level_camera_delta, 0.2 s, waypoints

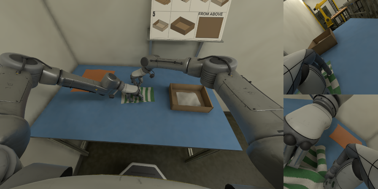R -39 565 558, -2 100 0, -100 -2 8, 0, tips 16 37 134, 21 50 134, 5 48 134, -11 52 131. L -35 590 440, 22 98 1, -97 22 -4, 32, tips 13 -18 134, 17 -86 135, 7 -47 80, -11 -43 71. Base. Head 5 50. Camera 1413, 0 77 64, 100 0 0

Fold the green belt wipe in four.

R500500500t502521493i500489496m500496498r500501500 L496501500500500500505t499506501m500500500r500501500 B500501500 E501497
